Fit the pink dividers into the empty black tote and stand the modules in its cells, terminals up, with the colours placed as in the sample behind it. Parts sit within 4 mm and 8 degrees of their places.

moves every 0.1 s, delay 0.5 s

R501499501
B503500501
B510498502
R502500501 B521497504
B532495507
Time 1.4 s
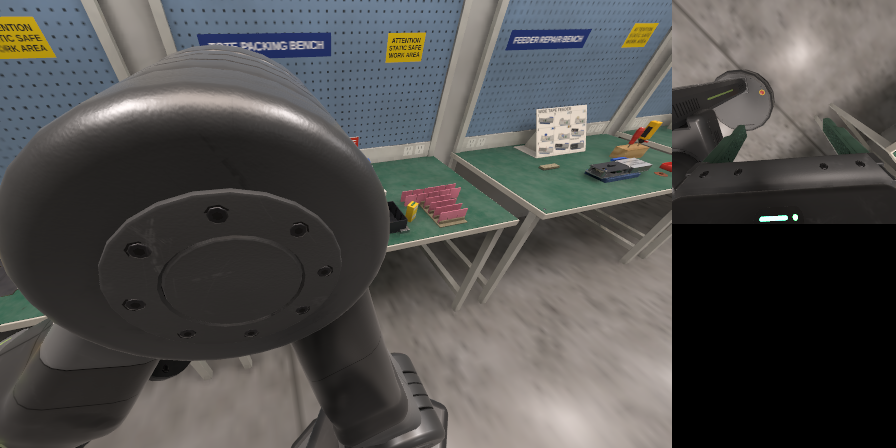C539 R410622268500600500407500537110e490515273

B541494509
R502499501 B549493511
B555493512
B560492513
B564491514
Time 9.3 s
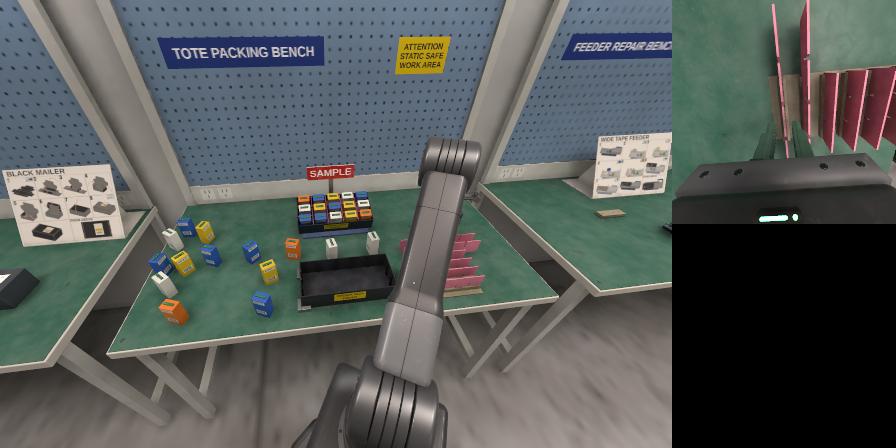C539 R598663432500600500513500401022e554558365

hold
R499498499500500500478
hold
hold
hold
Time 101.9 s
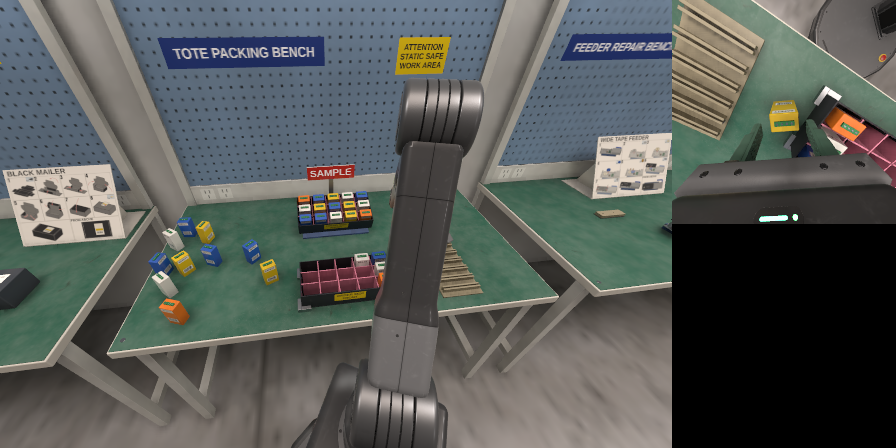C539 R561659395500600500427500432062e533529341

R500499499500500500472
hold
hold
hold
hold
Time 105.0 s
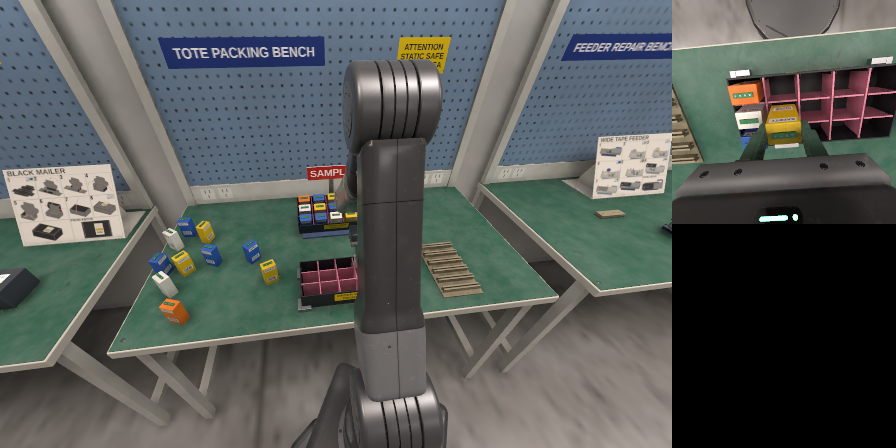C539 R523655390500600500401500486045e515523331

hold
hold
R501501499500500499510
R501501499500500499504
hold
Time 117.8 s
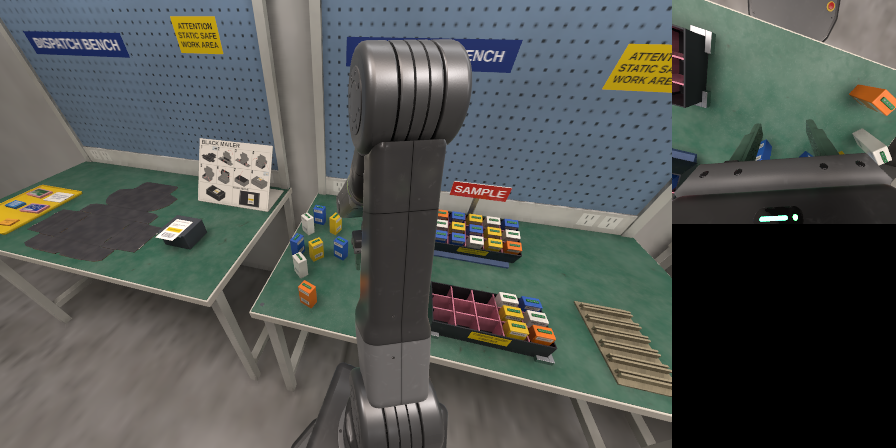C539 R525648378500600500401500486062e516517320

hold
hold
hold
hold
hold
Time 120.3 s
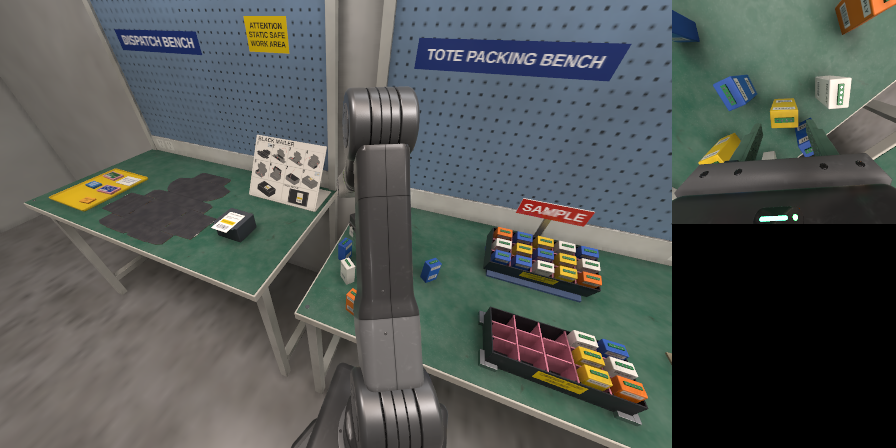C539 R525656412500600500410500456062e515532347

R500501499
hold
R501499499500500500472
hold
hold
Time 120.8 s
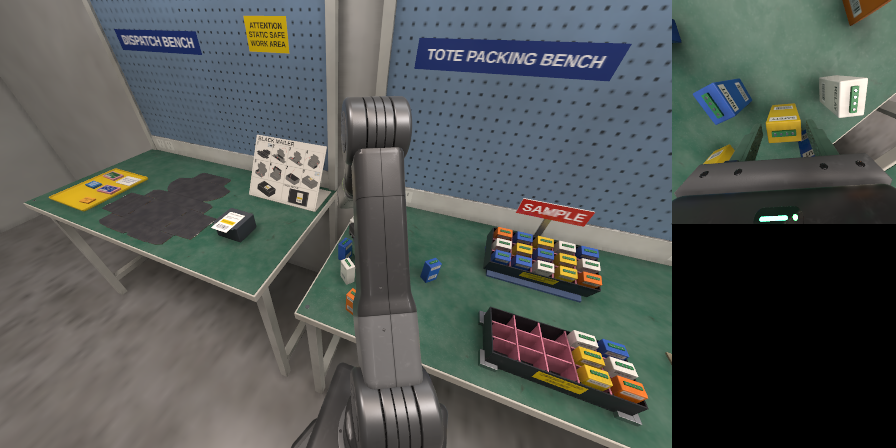C539 R525666412500600500409500459062e514537352

R500499499
hold
hold
hold
hold
hold
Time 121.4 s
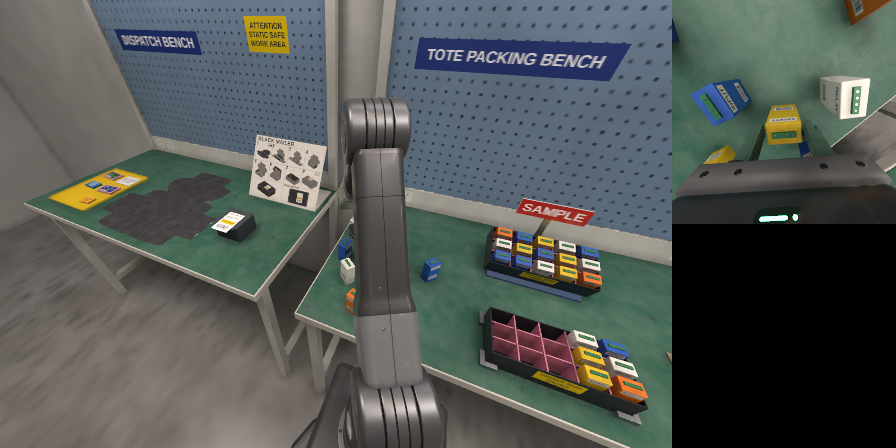C539 R525666412500600500409500459045e514537353

R500483499
R501465498500501500500
R507451494500505500500
R516447489500509500500
R530455481500511501500
R542469473500512500500
R550484468500511500500
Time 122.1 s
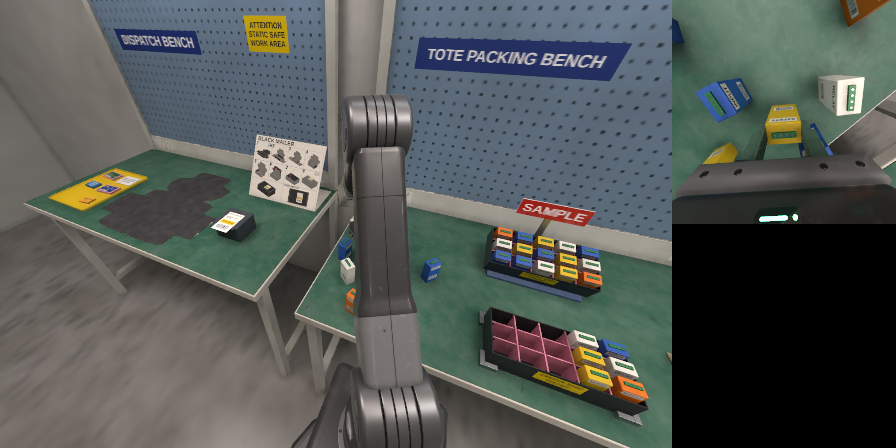C539 R525662412500600500409500459045e514536351

R553494466500510500500
R554499465500509500500
R553500465499509499500
R553500465499509499500
R554501466500509499500
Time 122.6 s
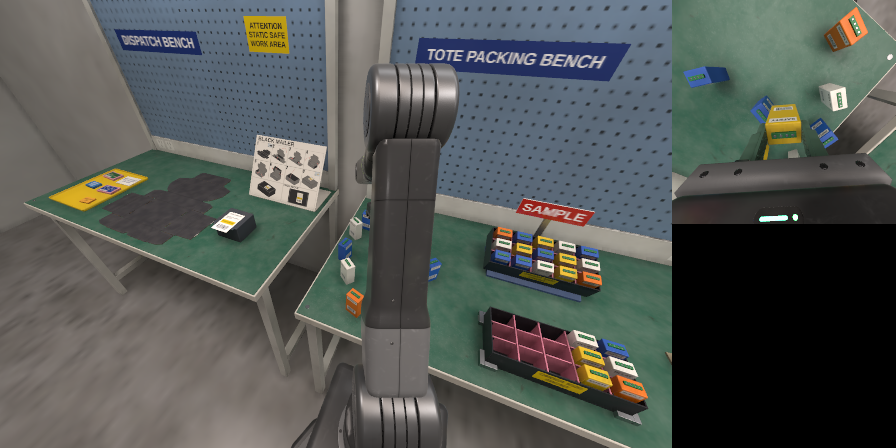C539 R539640403500600500403500477045e521524334

R554501466500509499500
R553501466500509499500
R553501465500509499500
R554501465500509500500
R554500466499509500500
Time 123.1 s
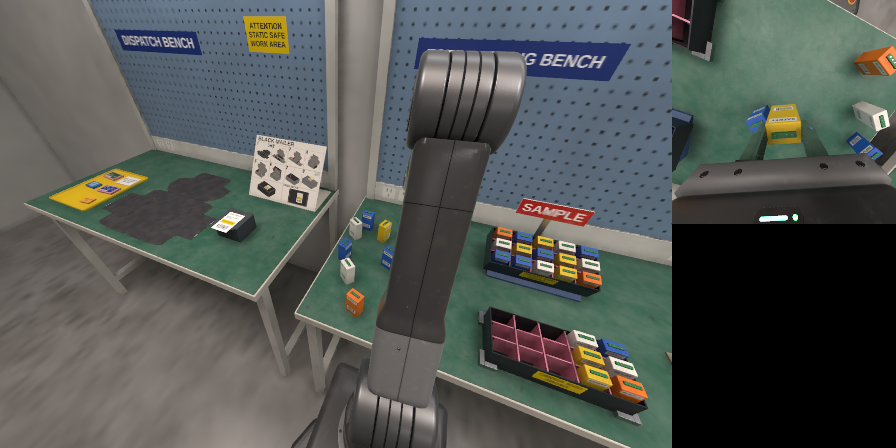C539 R568640384499600500400499494045e532520325

R554501466499509499500
R553501466500509499500
R553501466500509499500
R554501466499509499500
R553501466499509499500
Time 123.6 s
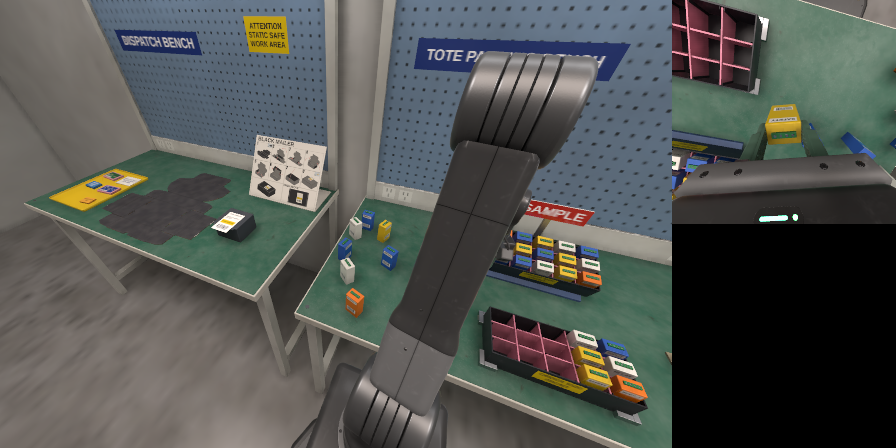C539 R597640366499600501401499511045e545520320

R550500468500509499500
R544500471500508500500
R533500479500505500500
R522500486500503499500
R510499493500502499500
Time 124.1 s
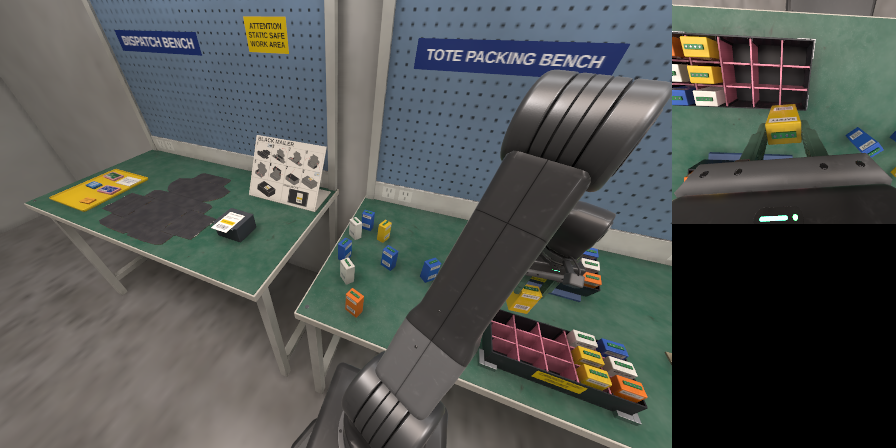C539 R626641348499600500404499528045e560524316

hold
R499499500
hold
hold
hold
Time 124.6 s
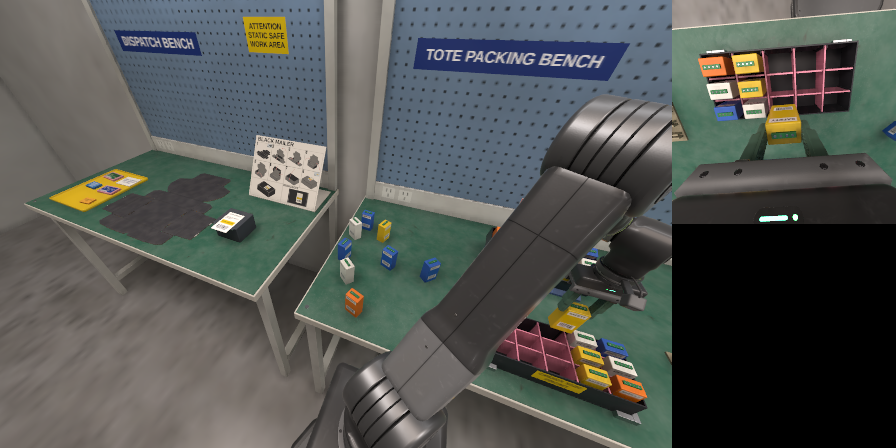C539 R645641336500600501408499538045e572529313

R498499500
R497499500
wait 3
R499514500
R498530500
R498540500499500500500
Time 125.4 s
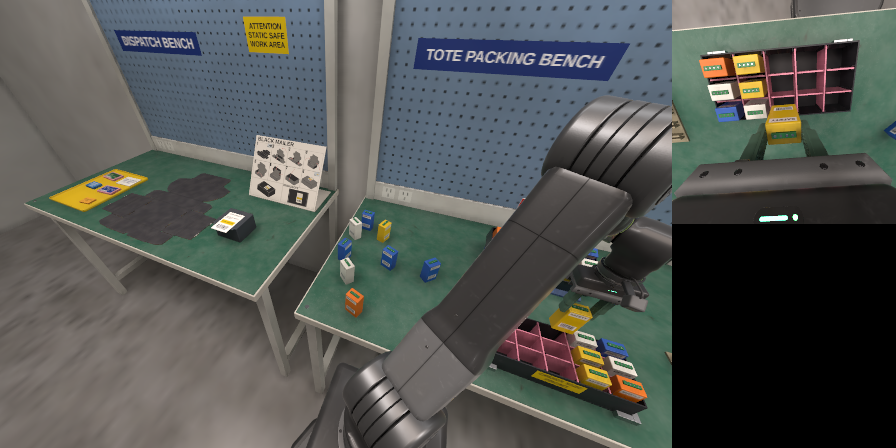C539 R645641337500600500408499539045e573529313

R499541500
R499535500500500499500
R498525499
R498514499
R499507499
hold
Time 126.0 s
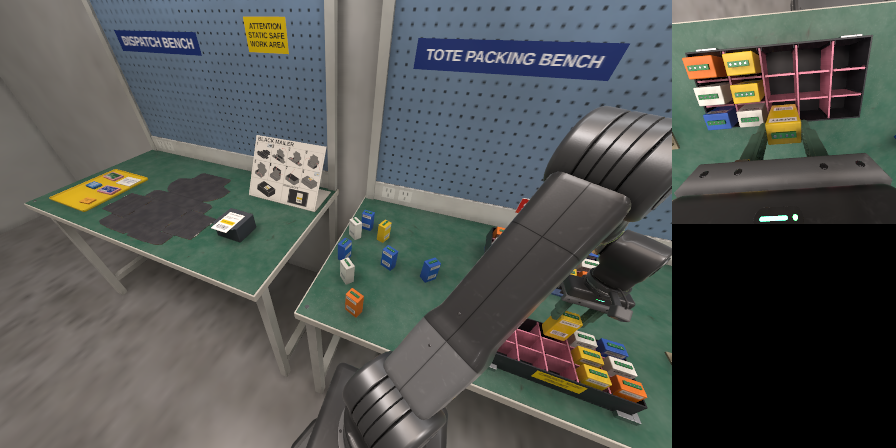C539 R645653337499600500408500539045e578533316

hold
hold
hold
R499500500500500500510
R499500500500500500504
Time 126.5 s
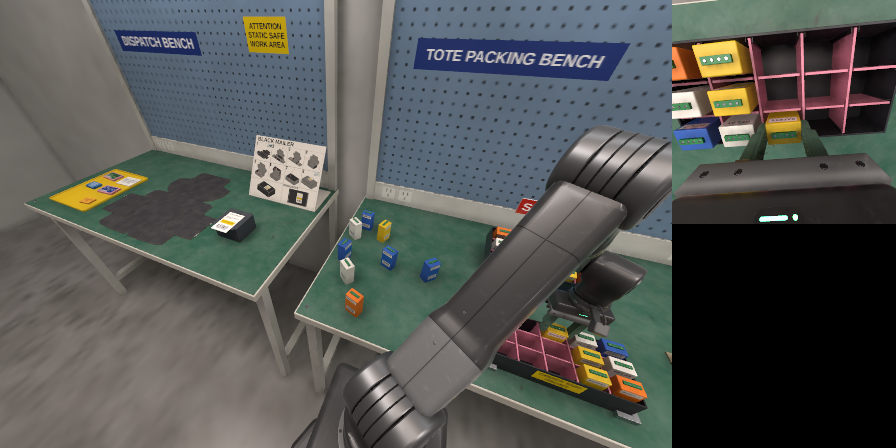C539 R644665337500600500408500539045e583539319

hold
hold
hold
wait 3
R499481499
R496464502
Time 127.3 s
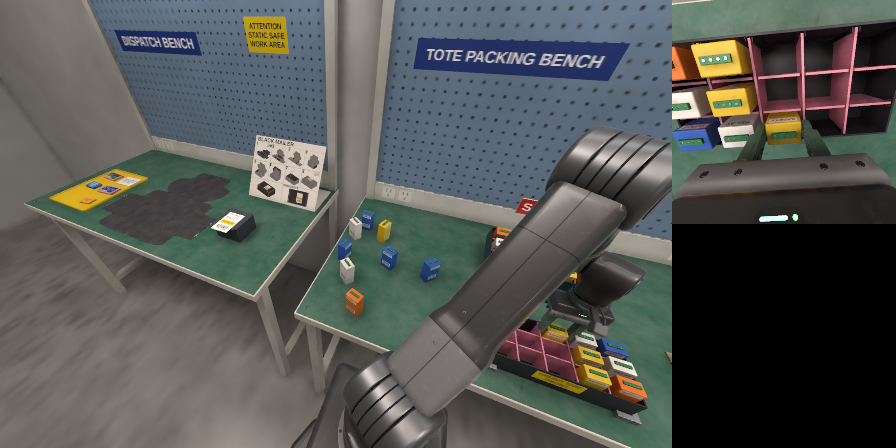C539 R645666337500600500408500539049e583539320

R483459513500495500500
R469468527500490500513
R458483538500486500500
R452497543500483500500
R450504545500482500500
R450506545500482500500
R449506545500482501500
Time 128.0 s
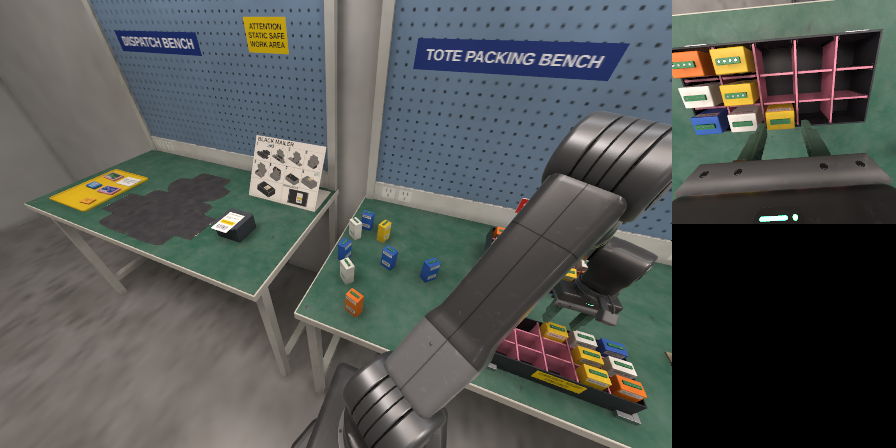C539 R642654339500600500407500536049e576533318

R449505545501483501500
R450505545501483500500
R450506545501483500500
R452506543500483501500
R457505539500485501500
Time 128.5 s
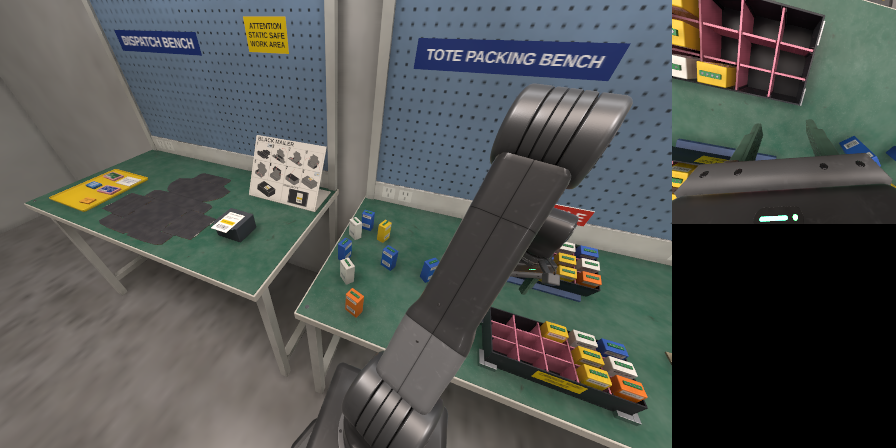C539 R617651362501600499400501506062e561528326

R467503530501489500500
R478502519501492500500
R489500509
hold
hold
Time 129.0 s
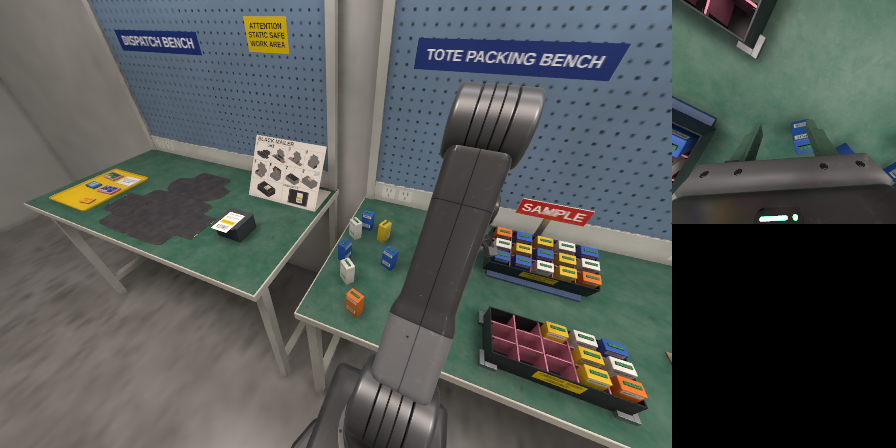C539 R591655386500600499403500474062e548530337

hold
R500500499
hold
R501500498
hold
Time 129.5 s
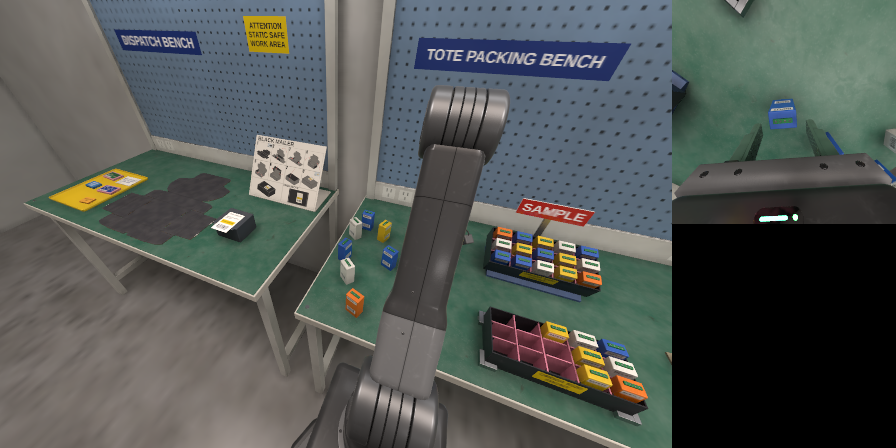C539 R580656396500600500407500462062e543531342

hold
hold
R500511500
R500522500
R500525500
R499519499
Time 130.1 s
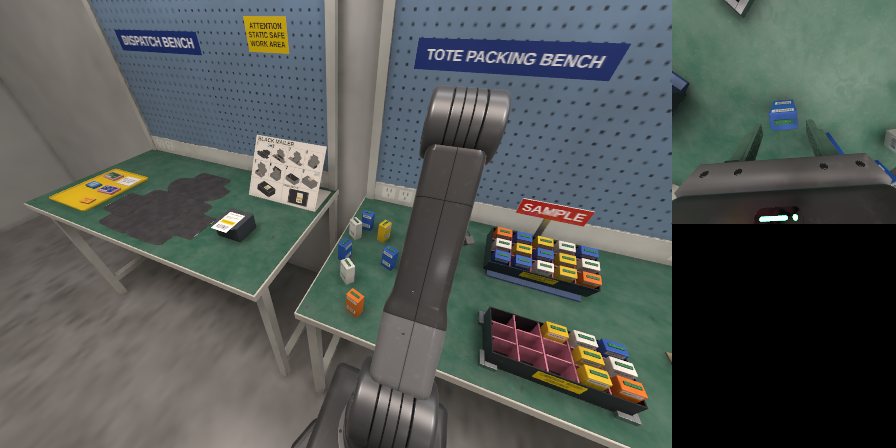C539 R581656395500600500407500462062e543531342

R499510498
hold
hold
R500500499500500500472
hold
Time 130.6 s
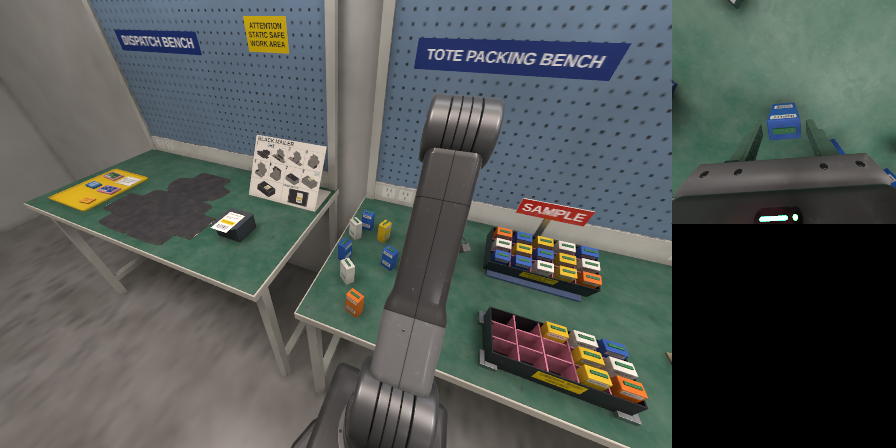C539 R581665395500600500407500462062e545535346

hold
hold
hold
hold
hold
hold
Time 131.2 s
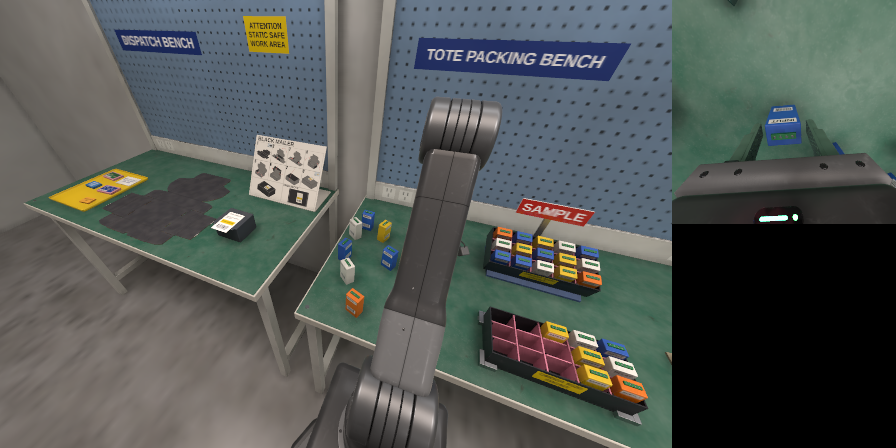C539 R581667395500600500407500462062e545536348

hold
R499499500
R499498500
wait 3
R500482499
R501463498500501500500
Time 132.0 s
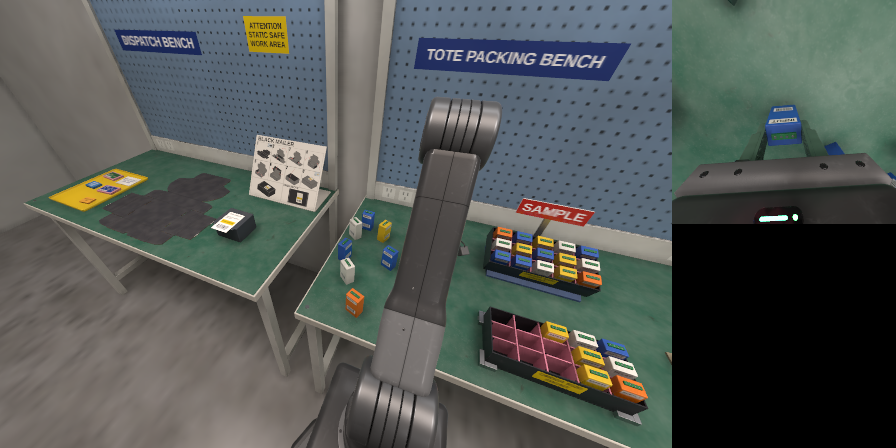C539 R581666395500600500407500462045e545536348

R506449492500507500500
R513446484500513500500
R524456471500516500500
R534471459500517500500
R540487452500516500500
R542496450500515500500
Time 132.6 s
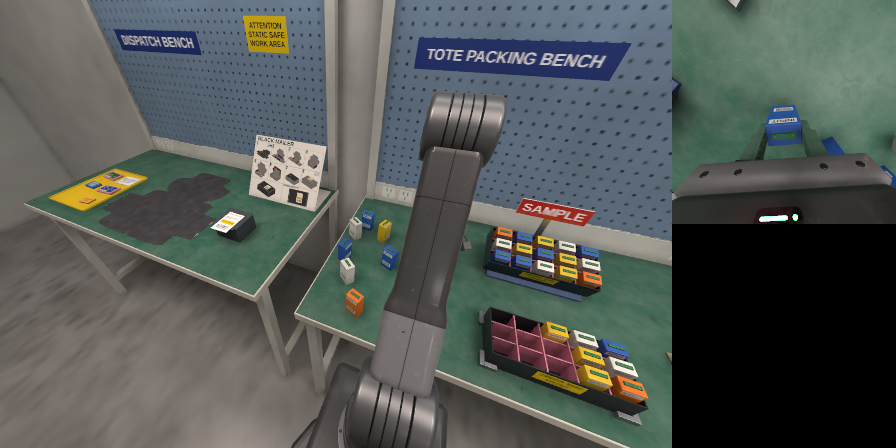C539 R581659395500600500407500463045e544533343

R542501449499514500500
R542501450499513500500
R542501449500513499500
R542501449500513499500
R542502449499513500500
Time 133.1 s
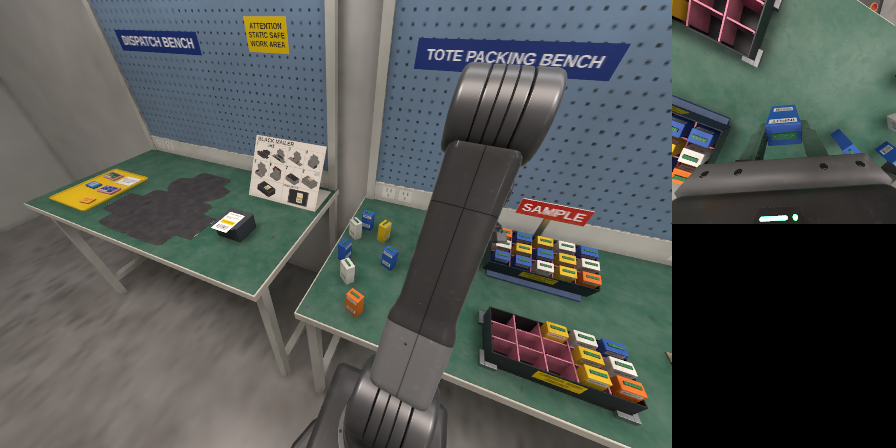C539 R595639379500600501400500490045e546523326

R542502450499513500500
R540501452499512499500
R536501457500511499500
R527501467500509499500
R517501478499506499500
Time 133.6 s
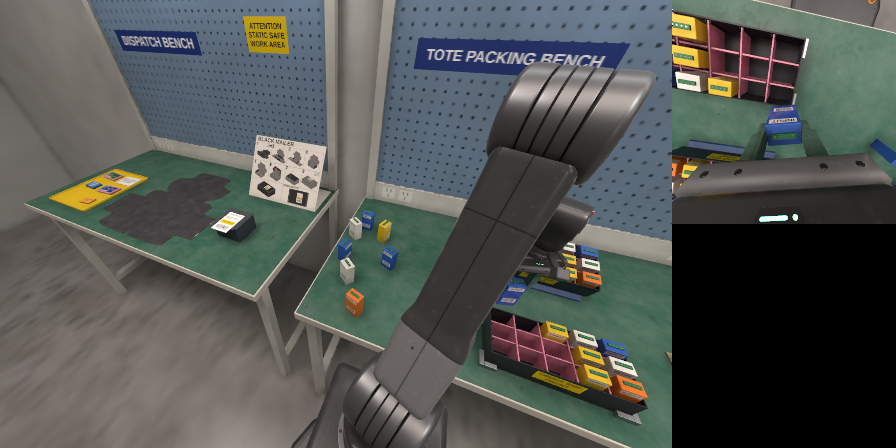C539 R618640352500600501401500516045e556522316

R507500490
R502499497
R500499500500500500500
hold
R498502500
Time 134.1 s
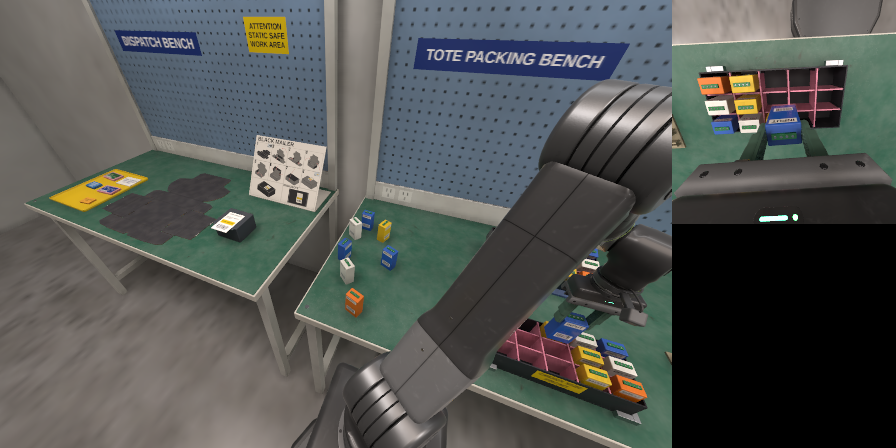C539 R638641329500600501407499536045e568525308

R498514499
R498529499
R499540499
R499543500
R498535500
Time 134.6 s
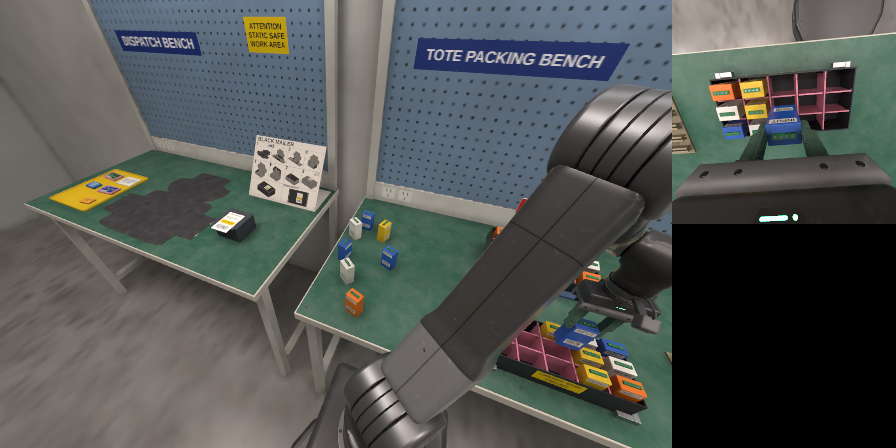C539 R640641326500600500408500539045e569525308

R498524500
R498514499
R499508499
hold
R499500500
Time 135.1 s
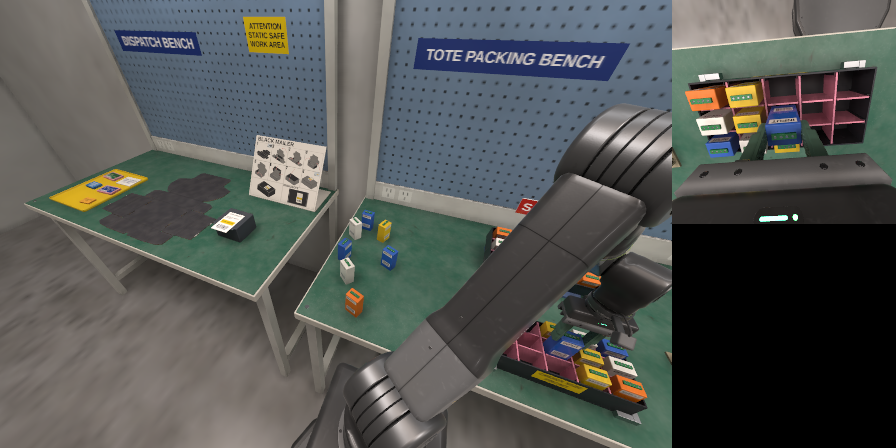C539 R640657326500600500408500539045e578532312

hold
hold
R499500500500500500510
R499500500500500500504
hold
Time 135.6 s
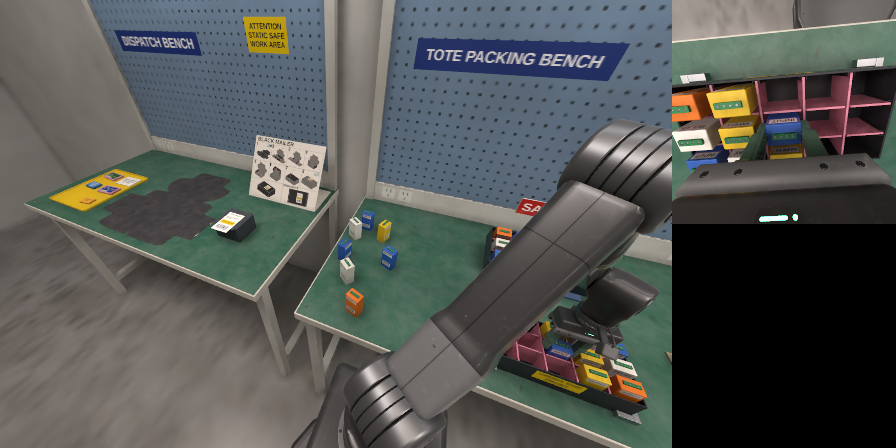C539 R640666326500600500408500539045e582535314

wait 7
R498499499
hold
hold
R499499500
hold
R499496500
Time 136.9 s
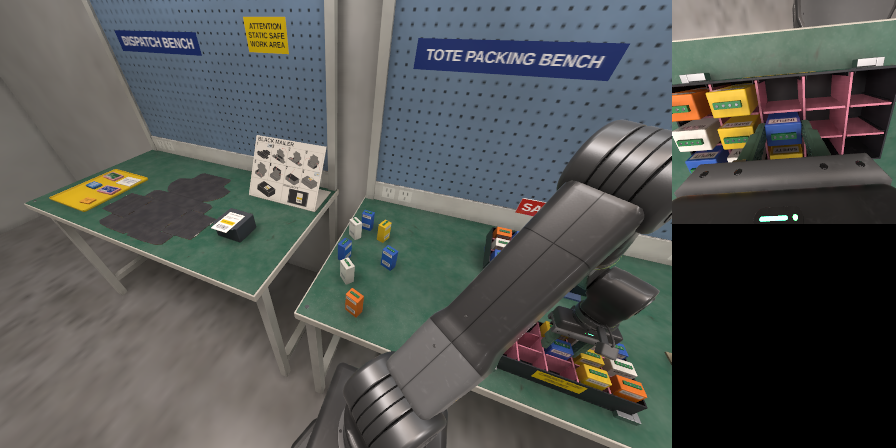C539 R640666326500600500408500539049e582536314

R499482500
R496468501
R484462507501502500500
R470465515500504500513
R456478523500507500500
R447493527500509500500
R444501529500509500500
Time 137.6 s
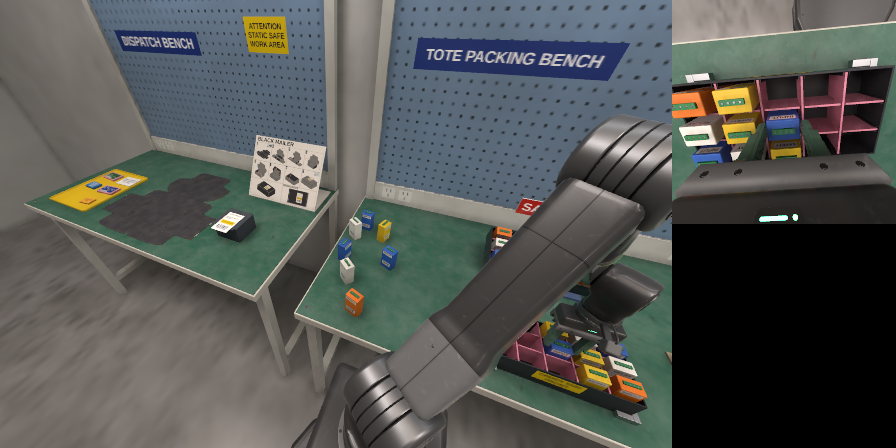C539 R640661326500600500408500539049e580534313

R443502529500508500500
R443503529500508501500
R443503529501509501500
R443503530501509500500
R443503529500509500500
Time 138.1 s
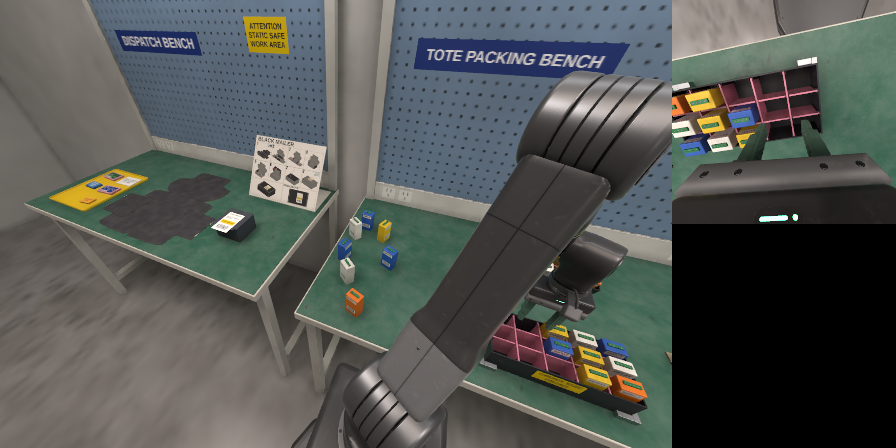C539 R619649337501600500413501549057e562523312

R443503529500508501500
R444503530501508501500
R444503530501509501500
R443503529501509501500
R443503529501508501500
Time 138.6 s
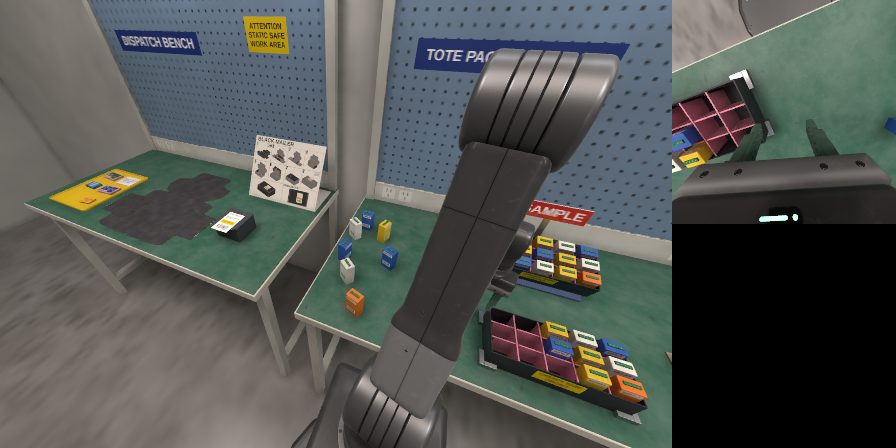C539 R589651353501600500422501562062e546519317

R444503530500508501500
R444503530500509501500
R443504530501509501500
R443503530501509501500
R444503530500508501500
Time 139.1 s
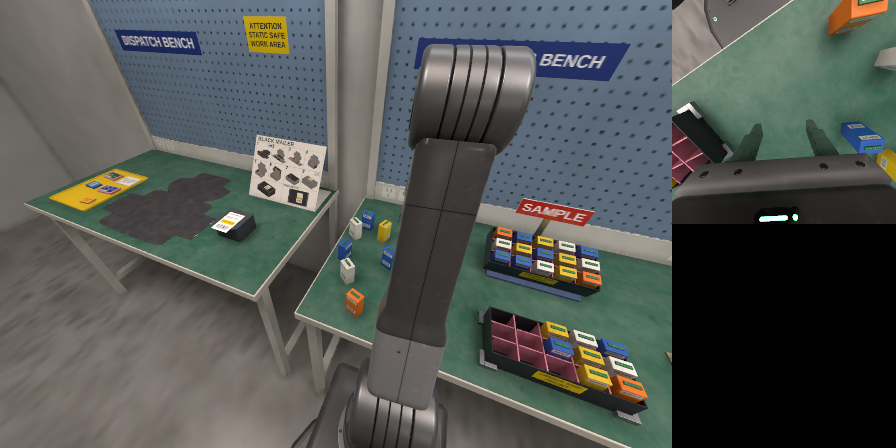C539 R559653368501600500433501574062e532519322

R448503528500508501500
R453503525501507501500
R464502519501505501500
R476501513501504500500
R489501506
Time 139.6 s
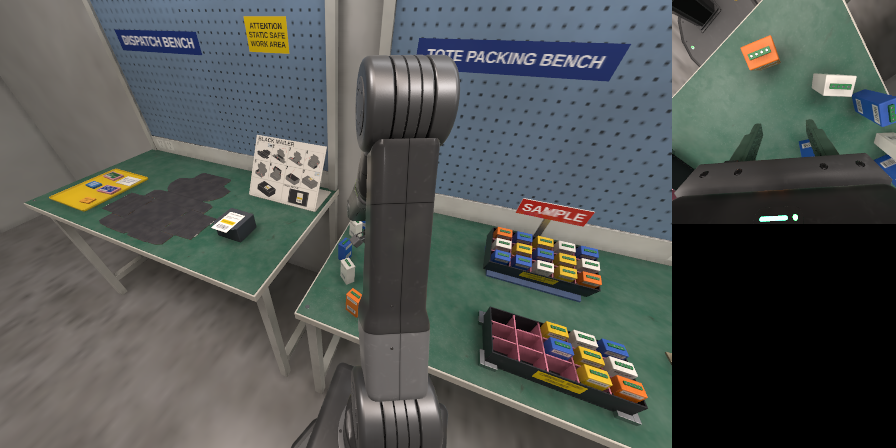C539 R528654384500600500446501584062e518521329

hold
R501499500500500501500
hold
hold
hold
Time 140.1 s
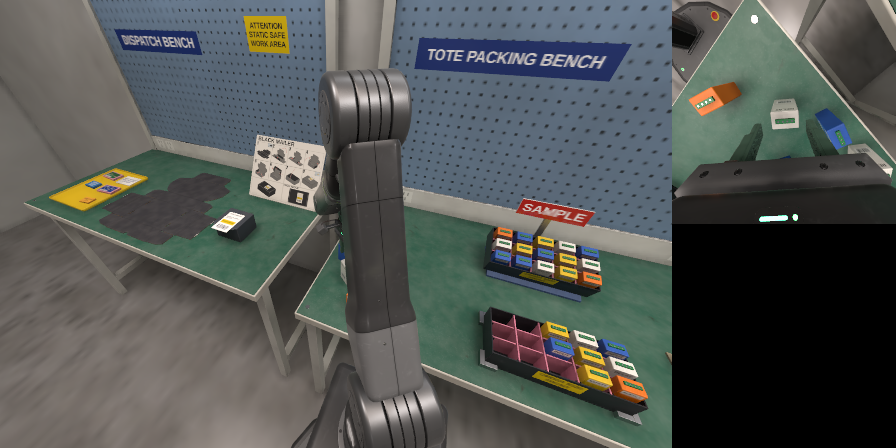C539 R509656395501600500455500589062e508525335

hold
R502500498
hold
hold
R501499499
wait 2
